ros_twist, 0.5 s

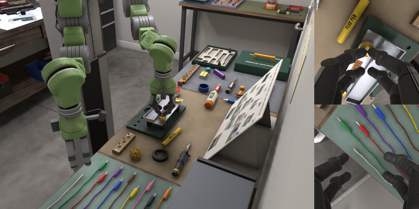R 320 -480 993, 0 0 -100, 75 -66 0, 56, tips 18 -36 147, 18 36 147, -18 36 147, -18 -36 146. L 396 -117 957, -3 7 -100, -89 -46 0, 1, tips 19 9 147, 18 -8 147, -18 -10 147, -18 10 147. Base. Camera 792 -871 1551, -40 73 -56, 87 49 1

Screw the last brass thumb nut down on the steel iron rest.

right_twist: {linear: {x: -0.001, y: 0.000, z: 0.000}, angular: {x: 0.00, y: 0.00, z: 0.00}}
right_gripper: {position: 0.055}
right_thumb: {thumb_x: 0.000, thumb_y: 0.000, thumb_z: 0.000}
right_index: {index_x: 0.000, index_y: 0.000, index_z: 0.000}
right_middle: {middle_x: 0.000, middle_y: 0.000, middle_z: 0.000}
right_ring: {ring_x: 0.000, ring_y: 0.000, ring_z: 0.000}
left_twist: {linear: {x: -0.017, y: -0.030, z: 0.001}, angular: {x: 0.00, y: -0.01, z: 2.19}}
left_gripper: {position: 0.003}
left_thumb: {thumb_x: 0.000, thumb_y: 0.002, thumb_z: 0.002}
left_index: {index_x: 0.000, index_y: 0.002, index_z: -0.001}
left_middle: {middle_x: 0.000, middle_y: 0.000, middle_z: 0.000}
left_ring: {ring_x: 0.000, ring_y: 0.000, ring_z: 0.000}
cmd_vel: {linear: {x: 0.000, y: 0.000}, angular: {z: 0.000}}
